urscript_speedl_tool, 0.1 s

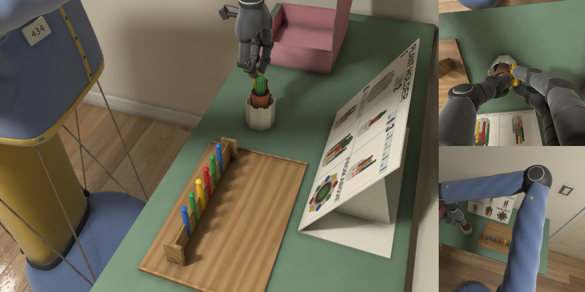R 56 647 946, 4 100 0, 51 -2 86, 1, tips 0 -12 177, 15 10 178, -15 13 178. Camera 806, -4 70 71, 100 5 0

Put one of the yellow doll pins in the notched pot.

speedl(in_tool([0.002, -0.002, 0.028, 0.00, 0.00, 0.00]), a=5)
rq_move(255)
set_thumb([0.000, 0.000, 0.000])
set_index([0.000, 0.000, 0.000])
set_middle([0.000, 0.000, 0.000])
